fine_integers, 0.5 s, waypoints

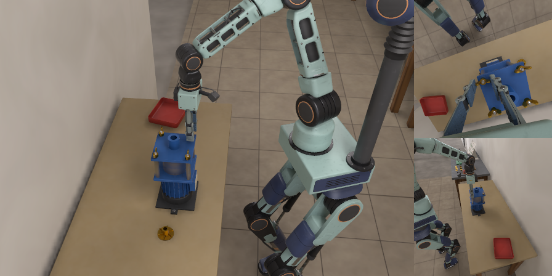R 423 -103 272, 0 0 -100, 41 91 0, 40. Base. Camera 649 969 1212, -19 -72 -66, -97 25 0
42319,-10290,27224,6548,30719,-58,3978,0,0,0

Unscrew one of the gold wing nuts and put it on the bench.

42282,-10291,27126,-2128,31426,-100,5300,-2,16,0
